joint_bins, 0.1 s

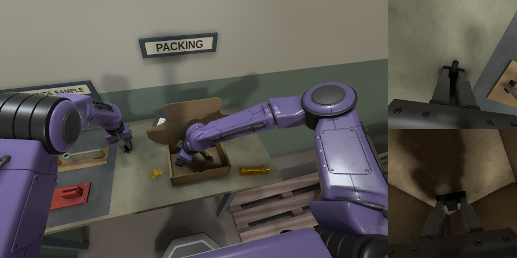R joints 105 29 54 110 -86 -42 33, 470 -19 26, 20 35 -91, -87 49 0, 30. L joints 119 -11 -9 77 33 -52 17, 584 218 18, 0 0 -100, -19 98 0, 16. Torso joints 718. Base. Camera 126 -15 629, 63 -12 -77, -19 -98 0

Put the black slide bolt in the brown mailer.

131 130 129 130 131 126 127 82 132 128 128 130 128 126 128 0 128 128 128 128
